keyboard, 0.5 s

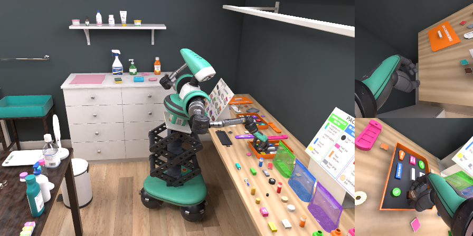R 551 923 1561, -1 100 1, 97 1 -23, 27, tips 15 26 124, 24 67 125, 6 69 125, -10 43 56, -22 42 51. L 254 748 2535, 1 100 0, -87 1 -50, 22, tips 15 -29 125, 24 -65 126, 7 -66 125, -10 -40 66, -21 -39 59. Base. Camera 953, 1 42 91, 100 -2 0

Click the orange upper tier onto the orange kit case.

R> d1 r21 z3 index 0 1 0 middle 0 -1 0 ring 0 -1 1
